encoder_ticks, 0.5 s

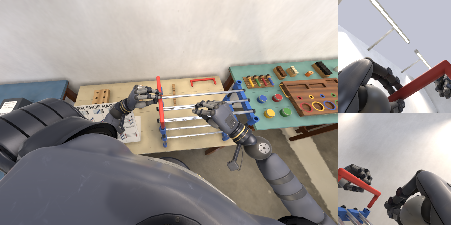R joints 7 44 -43 130 116 -16 -77, 344 23 418, 25 83 -50, 15 48 87, 0, tips 13 41 124, 24 47 125, 6 51 124, -10 41 61, -21 40 55. L joints -27 13 15 114 148 -72 -105, 333 180 419, 52 -85 0, 0 0 -100, 12, tips 15 -31 124, 23 -59 125, 6 -59 125, -10 -43 56, -22 -42 51. Torso joints 829. Base. Head 25 63. Camera 107 26 820, 41 19 -89, 42 -91 0
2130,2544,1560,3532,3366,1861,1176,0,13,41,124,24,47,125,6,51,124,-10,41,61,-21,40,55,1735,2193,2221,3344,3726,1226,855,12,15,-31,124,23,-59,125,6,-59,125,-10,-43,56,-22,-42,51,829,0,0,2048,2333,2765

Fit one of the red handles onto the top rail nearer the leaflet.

2131,2544,1559,3532,3366,1861,1177,0,14,44,123,25,50,125,6,50,124,-10,41,61,-21,41,55,1744,2191,2216,3326,3733,1207,853,0,18,-58,113,21,-46,120,5,-46,119,-10,-43,56,-21,-42,51,829,0,0,2048,2333,2765
